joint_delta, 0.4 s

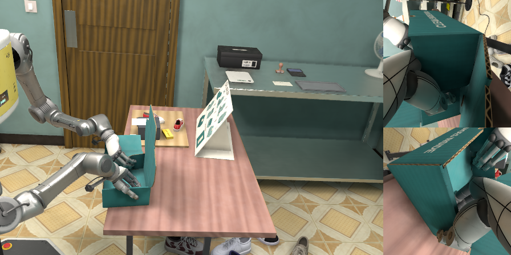R joints 21 34 -49 113 25 -55 -53, 589 -108 44, 69 -12 -71, -9 96 -25, 25, tips 15 31 133, 23 71 134, 6 72 134, -11 72 131. L joints 2 27 -36 115 22 -40 -63, 552 120 32, 77 2 -64, -3 100 0, 0, tips 18 -45 133, 24 -58 136, 8 -57 134, -10 -54 130. Torso joints 809. Base. Camera 665 -1244 922, 9 89 -45, 99 -6 8

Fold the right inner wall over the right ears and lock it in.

R502503498494499492500482t502524492i500486497m500496499r500499500 L497501498491500520490500t501462478i496524488m498510495r500510494 T499 B500500500
